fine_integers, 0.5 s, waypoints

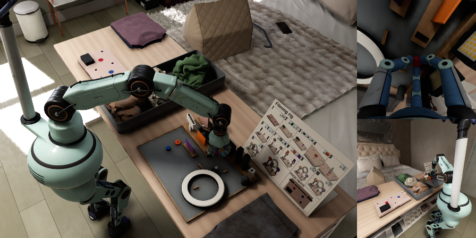R 329 -564 862, 0 0 -100, 94 -34 0, 16, tips 0 -16 146, 15 8 146, -14 8 146. Base. Camera -498 -999 2098, 53 42 -74, 62 -78 -1
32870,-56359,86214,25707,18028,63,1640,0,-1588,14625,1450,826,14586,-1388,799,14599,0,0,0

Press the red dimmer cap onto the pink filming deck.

34766,-48460,94398,24690,19396,58,141,0,-58,13846,-434,-263,13420,522,-307,13398,0,-2,0
